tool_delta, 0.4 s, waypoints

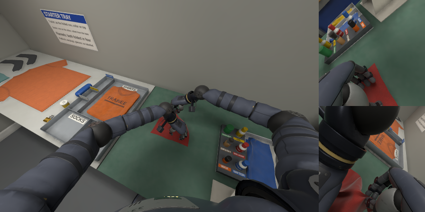R 104 582 440, -1 100 0, -91 -1 40, 0, tips 15 39 123, 21 54 125, 4 55 125, -13 49 122, -27 51 109. L 103 654 309, -8 100 4, -91 -9 40, 40, tips 15 -19 125, 21 -75 126, 4 -74 126, -13 -74 122, -28 -75 110. Base. Head -8 50. Camera 687, 0 77 64, 100 0 0

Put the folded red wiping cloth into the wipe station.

R500500500t501513495i499491497m500495498r500500500l500500500 L498512502505500500494t500496499i500503499m500502499r500502500l500501500 B500500500 E501500
